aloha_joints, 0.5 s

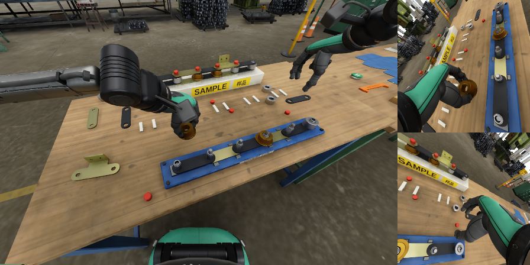R joints 73 67 -39 109 66 -86 32, 548 -316 177, 1 0 -100, 100 0 1, 53, tips 15 13 124, 24 81 125, 6 81 125, -10 40 66, -21 39 60. L joints 105 51 -87 133 67 -68 52, 419 37 103, 1 0 -100, -82 58 -1, 34, tips 15 -21 124, 24 -70 125, 7 -71 125, -10 -43 56, -22 -42 51. Torso joints 199. Base. Head 0 40. Camera 162 0 391, 64 0 -77, 0 -100 0
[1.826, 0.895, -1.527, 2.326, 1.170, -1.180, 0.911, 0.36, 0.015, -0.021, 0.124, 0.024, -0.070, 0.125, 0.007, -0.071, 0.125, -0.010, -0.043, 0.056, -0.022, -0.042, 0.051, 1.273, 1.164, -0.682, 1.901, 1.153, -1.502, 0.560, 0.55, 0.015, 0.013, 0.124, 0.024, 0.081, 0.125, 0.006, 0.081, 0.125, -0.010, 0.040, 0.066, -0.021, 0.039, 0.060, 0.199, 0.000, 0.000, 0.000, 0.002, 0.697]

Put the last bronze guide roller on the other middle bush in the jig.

[1.864, 0.444, -1.513, 2.118, 1.140, -1.262, 1.078, 0.20, 0.016, -0.036, 0.121, 0.023, -0.063, 0.124, 0.006, -0.063, 0.123, -0.010, -0.043, 0.056, -0.021, -0.042, 0.051, 1.273, 1.165, -0.681, 1.903, 1.155, -1.503, 0.561, 0.55, 0.015, 0.013, 0.124, 0.024, 0.081, 0.125, 0.006, 0.081, 0.125, -0.010, 0.040, 0.066, -0.021, 0.039, 0.059, 0.199, 0.000, 0.000, 0.000, 0.001, 0.697]
